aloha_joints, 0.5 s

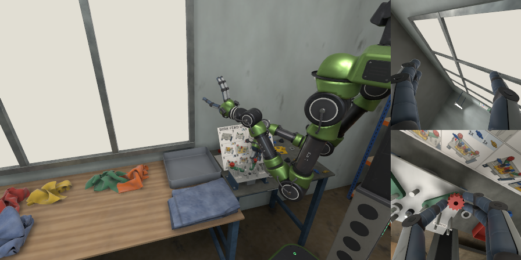R joints -16 13 86 39 -94 99, 515 -23 107, 1 -1 -100, 21 -98 1, 28, tips 0 -24 145, 12 21 146, -12 20 147. L joints 13 0 144 1 -55 0, 561 325 630, 77 16 62, 60 13 -79, 126, tips 0 75 145, 12 -74 147, -12 -74 147. Torso joints 729. Base. Camera -204 973 924, 73 -52 -45, -58 -81 -1
[0.219, -0.004, 2.511, 0.011, -0.968, -0.007, 1.00, 0.000, 0.075, 0.145, 0.012, -0.074, 0.147, -0.012, -0.074, 0.147, -0.287, 0.225, 1.508, 0.683, -1.643, 1.723, 0.22, 0.000, -0.024, 0.145, 0.012, 0.021, 0.146, -0.012, 0.020, 0.147, 0.729, 0.000, 0.000, 0.000]

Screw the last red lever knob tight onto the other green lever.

[0.219, -0.006, 2.513, 0.012, -0.968, -0.008, 1.00, 0.000, 0.075, 0.145, 0.012, -0.074, 0.147, -0.012, -0.074, 0.147, -0.293, 0.165, 1.587, 0.630, -1.450, 2.013, 0.06, 0.000, -0.009, 0.140, 0.012, 0.009, 0.143, -0.012, 0.008, 0.142, 0.729, 0.000, 0.000, 0.000]
